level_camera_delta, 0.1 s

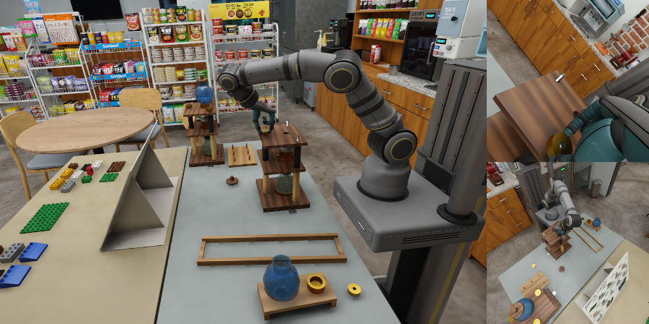R 54 350 902, 0 100 1, 97 0 23, 12, tips 11 22 104, 13 56 105, 6 37 53. Base. Camera 615, -2 46 89, 100 5 0

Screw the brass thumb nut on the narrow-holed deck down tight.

R500500500500501500498t499499500i500501500m500500500 B500500500
